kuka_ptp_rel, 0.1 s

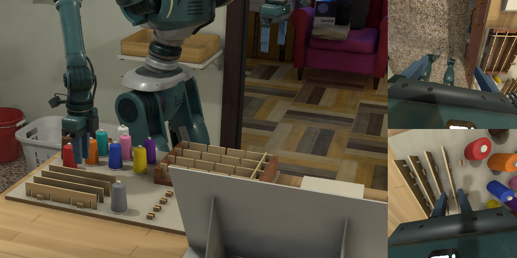R joints 18 115 -83 96 -52 31 129, 138 -634 92, 1 0 -100, -21 98 0, 27. L joints 104 2 -89 84 -76 92 -97, 410 -75 324, 0 0 -100, 0 -100 0, 110. Torso joints 466. Base. Camera 1154 -1819 772, -47 81 -36, 86 51 3

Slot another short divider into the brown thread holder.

R: PTP_REL {A1 -0.44, A2 -1.43, A3 -0.37, A4 -0.79, A5 -0.14, A6 -1.02, A7 0.10}
R: GRIP(14.4)
L: PTP_REL {A1 0.01, A2 0.03, A3 0.01, A4 0.05, A5 0.00, A6 -0.01, A7 0.02}
